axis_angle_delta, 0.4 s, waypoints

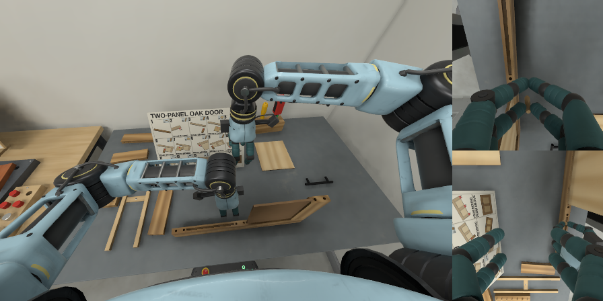R 409 -77 307, 0 0 -100, -100 0 0, 56, tips 19 -36 131, 19 36 131, -19 36 131, -19 -36 131. L 301 -37 156, 0 -10 -100, 100 0 0, 0, tips 19 8 131, 19 -5 131, -19 -9 131, -19 11 131. Base. Camera 130 -9 667, 62 -6 -78, -10 -99 0

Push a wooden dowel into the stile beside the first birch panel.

right position: 0.0 0.0 0.0; rotation: 0.30 -0.04 -0.95 0.1; gripper: 5.6; thumb: 0.0 0.0 0.0; index: 0.0 0.0 0.0; middle: 0.0 0.0 0.0; ring: 0.0 0.0 0.0
left position: -0.8 -2.8 0.1; rotation: -0.95 0.01 0.33 1.1; thumb: 0.0 -0.2 0.0; index: 0.0 0.3 -0.1; middle: 0.0 0.5 -0.2; ring: 0.0 -0.4 -0.2
base: -0.1 -0.1 0.0
